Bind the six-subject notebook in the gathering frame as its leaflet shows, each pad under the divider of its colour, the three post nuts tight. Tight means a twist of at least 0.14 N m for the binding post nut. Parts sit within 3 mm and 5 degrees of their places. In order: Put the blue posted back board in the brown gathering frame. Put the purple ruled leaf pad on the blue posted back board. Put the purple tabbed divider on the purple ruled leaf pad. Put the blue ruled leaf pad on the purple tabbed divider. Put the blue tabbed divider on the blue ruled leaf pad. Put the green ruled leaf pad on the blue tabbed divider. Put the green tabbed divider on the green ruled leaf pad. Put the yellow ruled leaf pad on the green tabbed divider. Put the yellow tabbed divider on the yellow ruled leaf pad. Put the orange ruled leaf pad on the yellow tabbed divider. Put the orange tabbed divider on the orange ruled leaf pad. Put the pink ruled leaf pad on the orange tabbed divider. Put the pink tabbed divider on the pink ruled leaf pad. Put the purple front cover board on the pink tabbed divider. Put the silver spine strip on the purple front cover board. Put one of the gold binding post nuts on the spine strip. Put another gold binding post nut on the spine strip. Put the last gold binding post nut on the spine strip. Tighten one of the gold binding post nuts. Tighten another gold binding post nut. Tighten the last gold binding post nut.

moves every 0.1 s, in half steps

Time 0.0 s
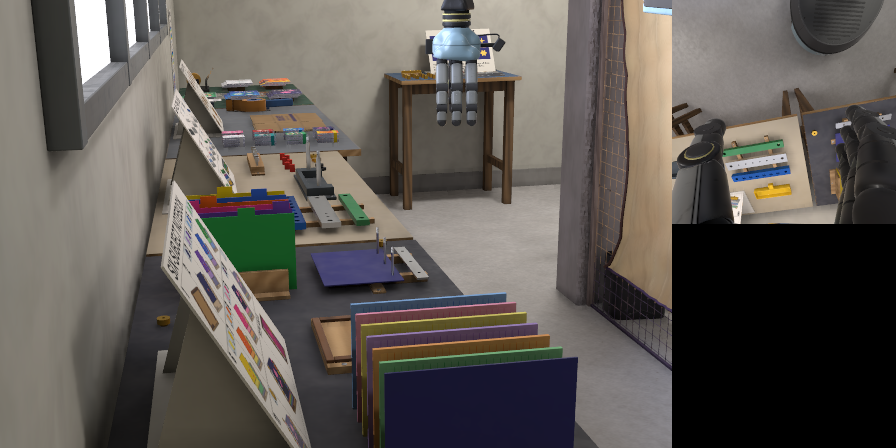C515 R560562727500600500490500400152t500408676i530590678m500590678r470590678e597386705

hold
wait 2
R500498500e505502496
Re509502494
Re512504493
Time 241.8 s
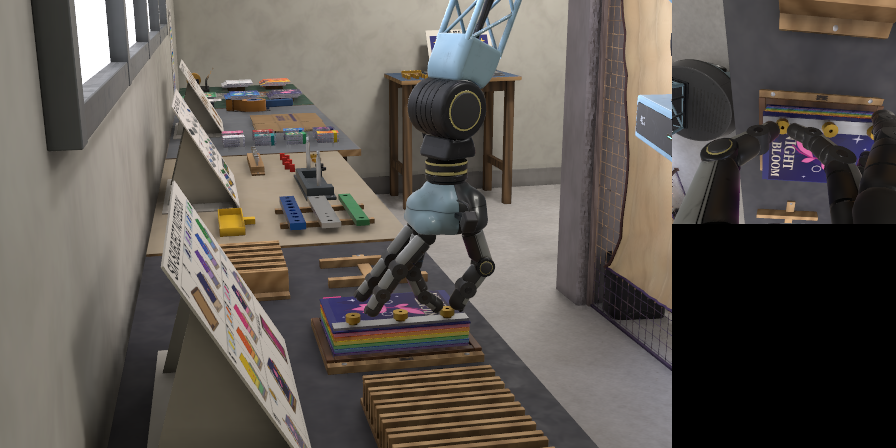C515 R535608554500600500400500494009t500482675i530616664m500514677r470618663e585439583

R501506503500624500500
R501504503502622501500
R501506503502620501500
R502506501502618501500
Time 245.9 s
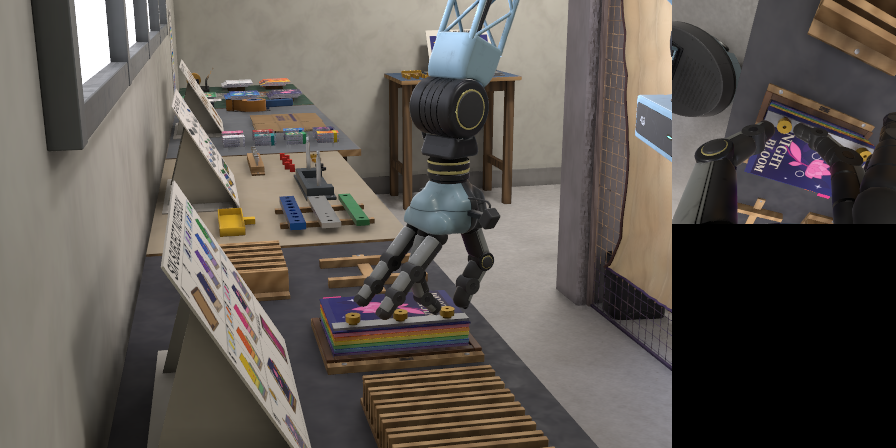C515 R535607554500600500418500443024t500475676i530625657m500523678r470625657e582439590

R500500500498380499500
R500502500498382499500
R500500500500384500500
R502500501500384500500
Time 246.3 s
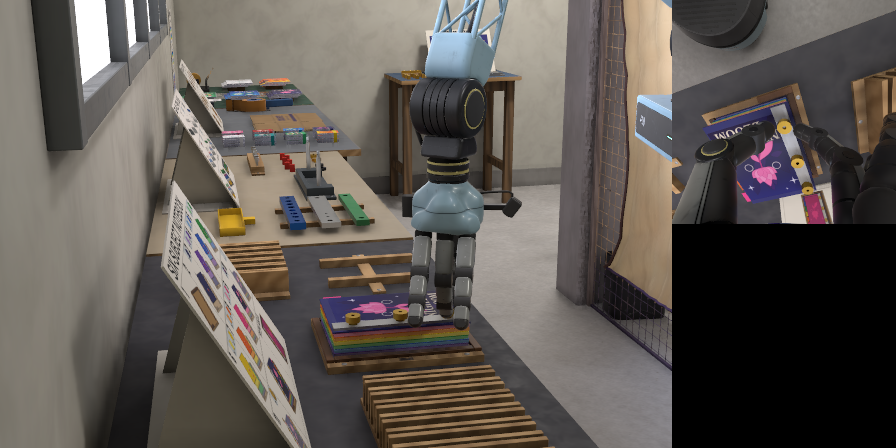C515 R535608554500600500489500401024t500475676i530625657m500523678r470625657e575441601

R500500500498384499500
R499502502498386499500
R499500502497390501500
R503500499497392501500
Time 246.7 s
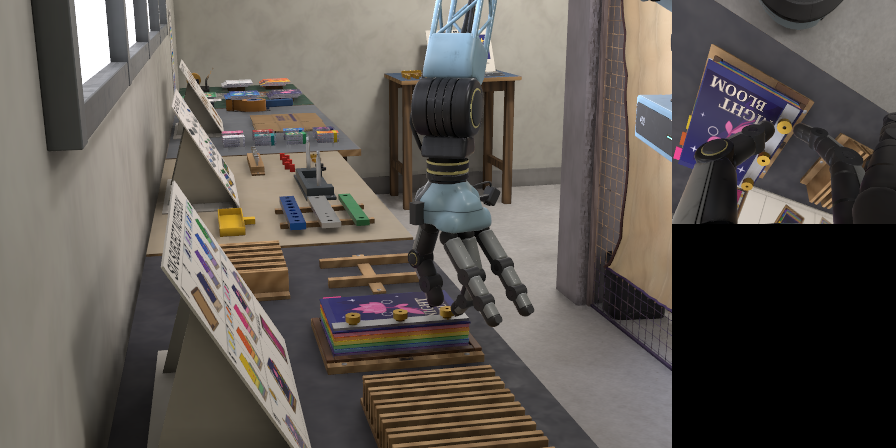C515 R535608555500600500565500424024t500475676i530625657m500523678r470625657e568444612

R500500500500394500500
R499500502500394500500
R500502500500396500500
R500502500497400501500
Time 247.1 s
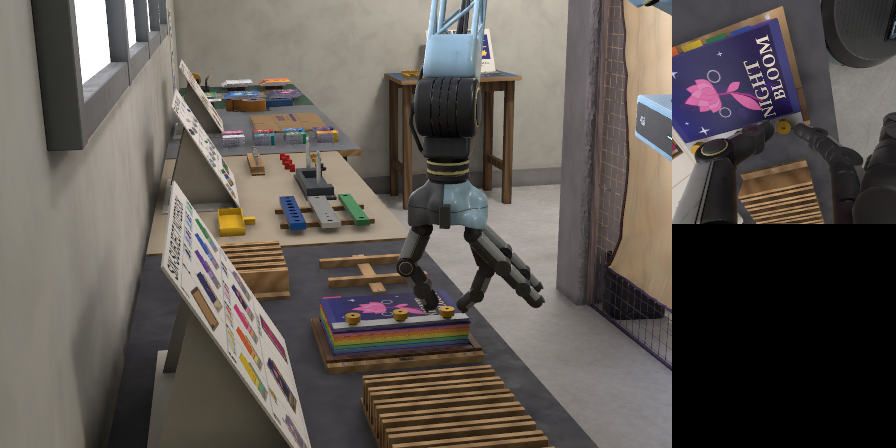C515 R535608555500600500600500491024t500475676i530625657m500523678r470625657e563449623

R500502500497402501500
R500502500500402500500
R502504501500404500500
R501504498500406500500
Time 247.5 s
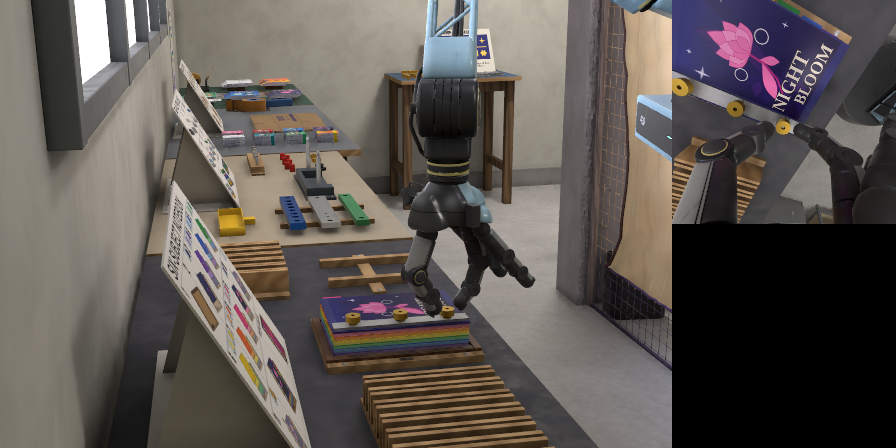C515 R535608555500600500582500558024t500475676i530625657m500523678r470625657e558456631

R500504500499420502500
R500502500499454502500
hold
hold
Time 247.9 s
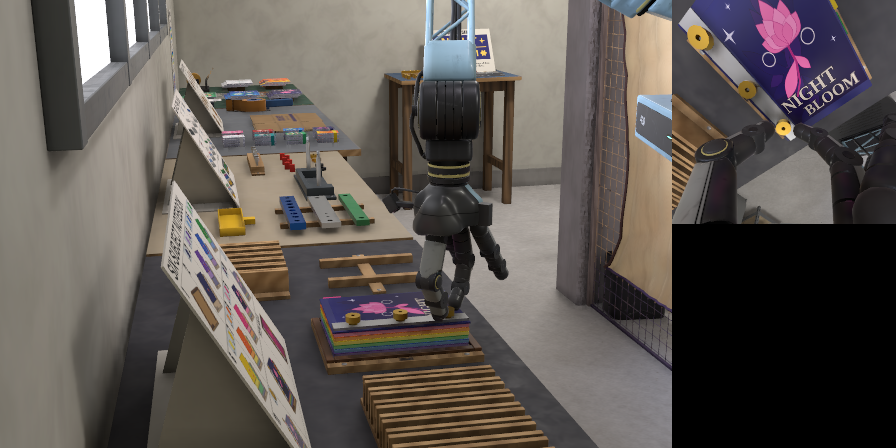C515 R536609555500600500555500584024t500475676i530625657m500523678r470625657e555459635

hold
Rt500502500m500498500
Rt500505500m500495500
hold
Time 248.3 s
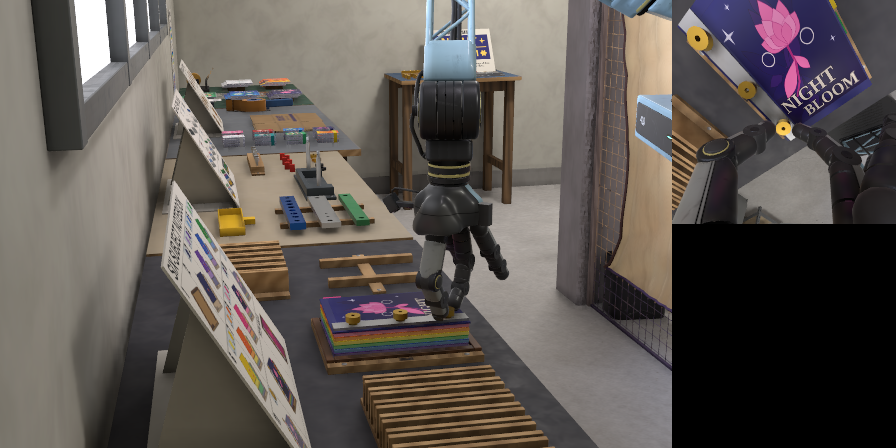C515 R536609555500600500555500583019t500477676i530625657m500520678r470625657e555459635

Rt500505500m500495500
Rt500499500m500499500
Rt500506497i500498502m500490496r500499501
Rt500514494i500494505m500478490r500495504
Rt500522490i500493506m500468484r500491507
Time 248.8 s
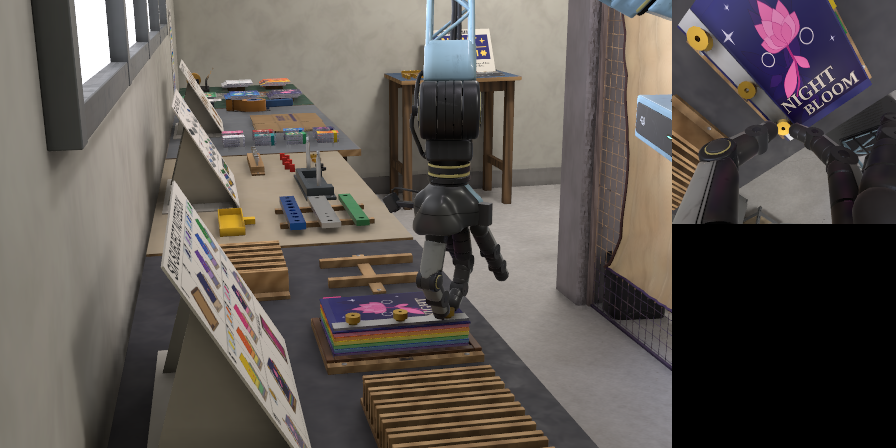C515 R536609555500600500555500583010t500481675i530621660m500515676r470621660e556459635

Rt500519492i500492506m500473487r500492507
Rt500511496i500492506m500481492r500492506
R498504499t500509497i500492506m500482492r500492506
Ri500492505m500480491r500492505
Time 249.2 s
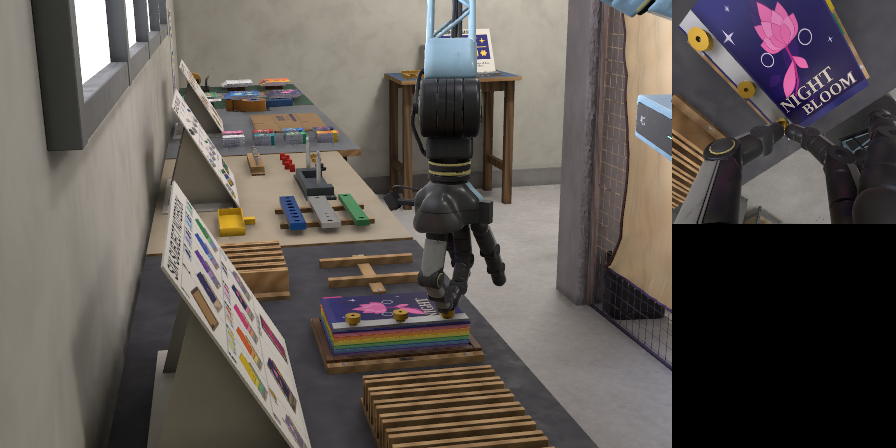C515 R536608555500600500555500583000t500488672i530612667m500511675r470611668e556458635

Rt500510496i500492505m500479490r500493505
Rt500511495i500492505m500478489r500493504
Ri500492505m500477488r500494503
hold
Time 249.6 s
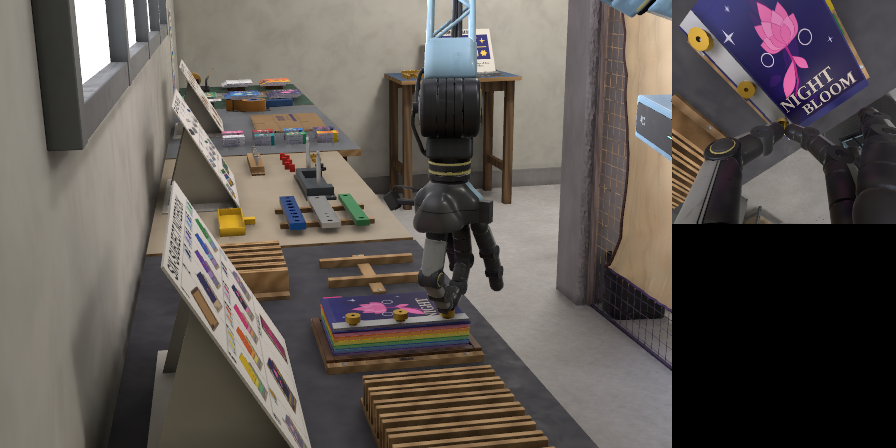C515 R536608555500600500555500583000t500488673i530602673m500511675r470603673e556458635

R498502499t500512494i500496502r500495502
R498500499501506498500r500494503
R500500500501518498500i500498501r500494503
R500500500500534500500i500497501r500495502
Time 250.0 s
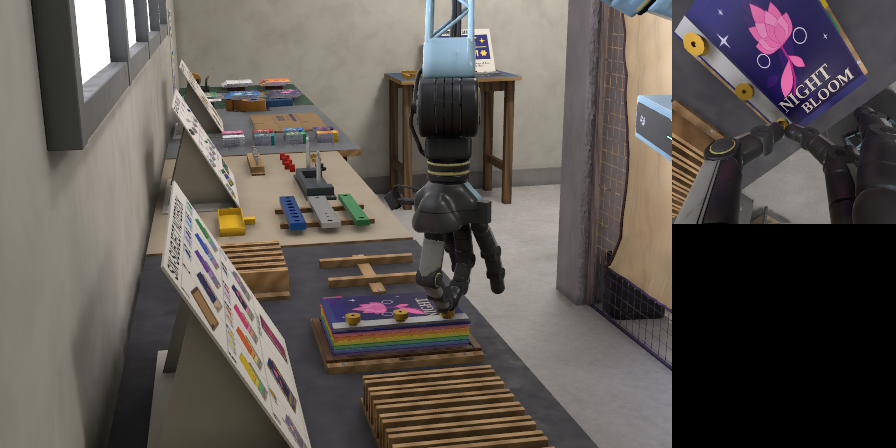C515 R536608555500600500560499580000t500488673i530599675m500511675r470597675e556458635

R500502500500554500500
R498502499500570500500
R498504499500584500500i500498501
R498504499500592500500
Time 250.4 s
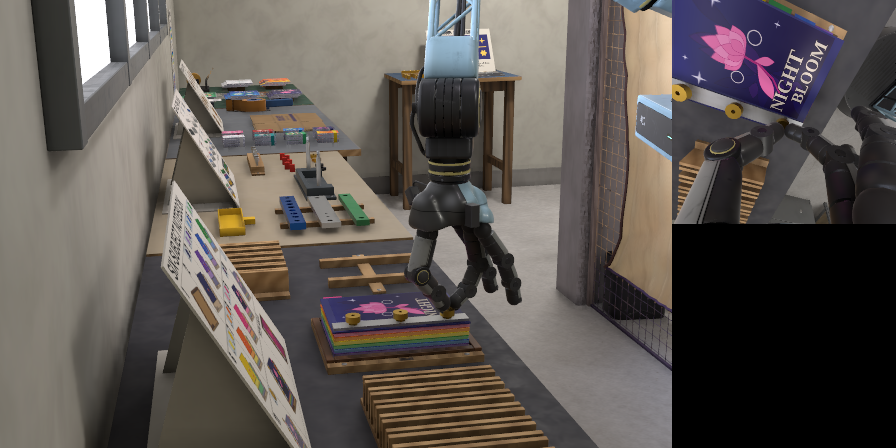C515 R536608555500600500593500537000t500488673i530596676m500510675r470594676e559454629

R498504499500598500500
R498506499501600498500
R498506499501600498500
R498506499503602499500
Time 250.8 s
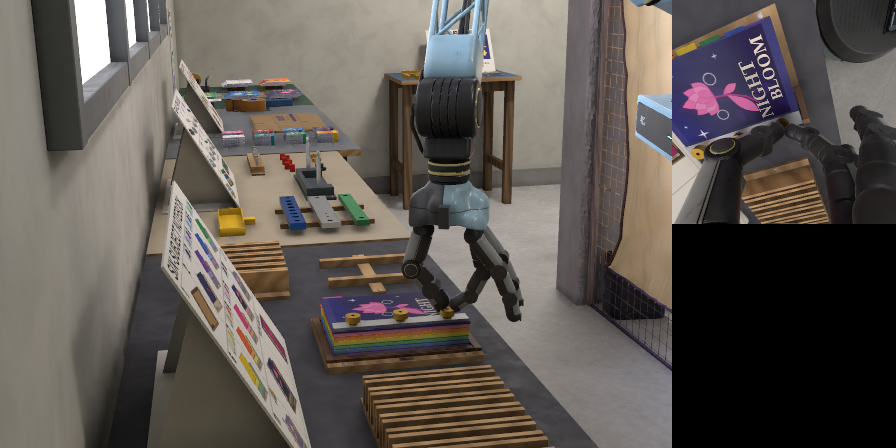C515 R536608554500600499595499468000t500488673i530595677m500511675r470594676e564448620

R498506499502604501500
R497506501502606501500
R497506501500606500500
R496506502501610498500
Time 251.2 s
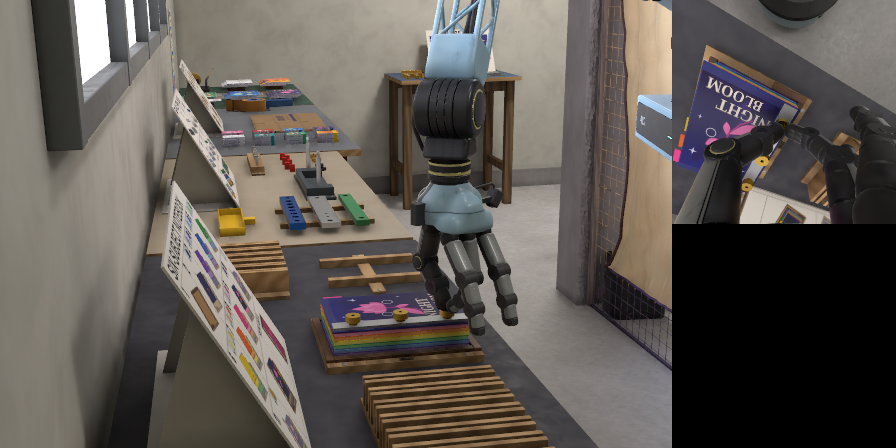C515 R536608554500600500547500412000t500488673i530595677m500511675r470594676e570444609

R498506503501612498500
R498506503501614498500
R498506503502616501500
R498506503502618501500
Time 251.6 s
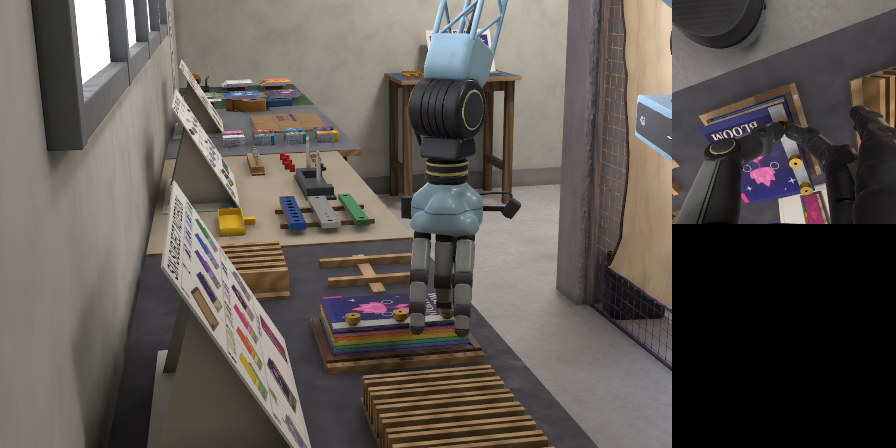C515 R535608553500600500468500405000t500488673i530595677m500510675r470594676e575441599

R499506504503622499500
R499506504501624498500
R501506506502626501500
R501508506502626501500
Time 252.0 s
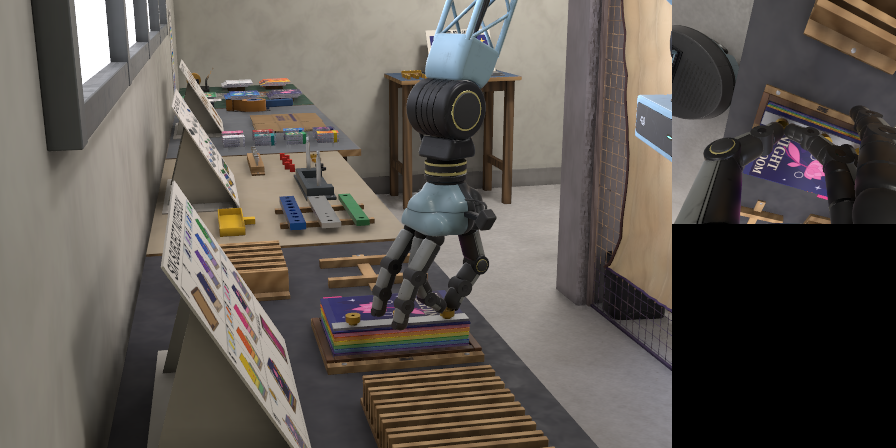C515 R535608554500600499411500454000t500488673i530595677m500510675r470594676e582439589

R501508506503624499500
R501508506501624498500
R502508504503626499500
R504508505503626499500
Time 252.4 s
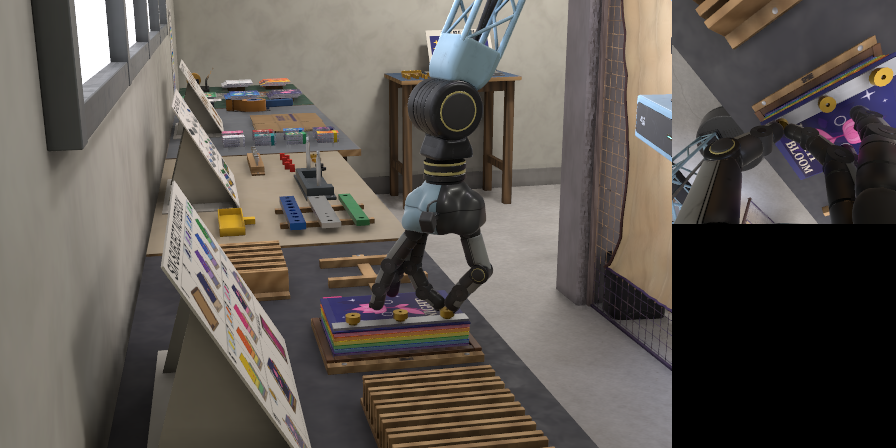C515 R535608555501600499414501551000t500487673i530595677m500510675r470594676e588440578

R503508502503622499500
R503508502502618501500
R503508502502616501500
R503508502503614499500
